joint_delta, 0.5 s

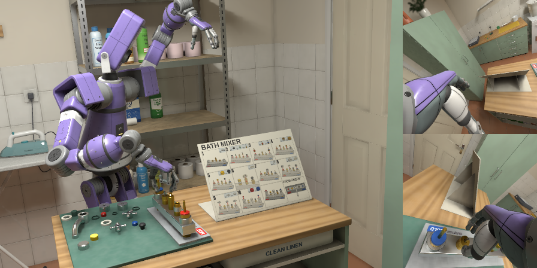R joints 36 46 -20 105 59 -72 -9, 472 -238 130, 0 0 -100, 82 57 0, 36, tips 14 22 124, 24 72 125, 7 73 126, -10 41 61. L joints 16 133 35 95 126 -83 28, 348 279 616, 0 0 -100, -100 0 0, 96, tips 15 12 123, 21 -106 124, 4 -106 125, -13 -107 122. Torso joints 526. Base. Camera 1443 -1407 704, -54 80 -24, 84 54 -7

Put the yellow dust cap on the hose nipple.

R351600622585468535652499t500500501i499500501m500500500r500500504 L499500500499500500499500 B500500500
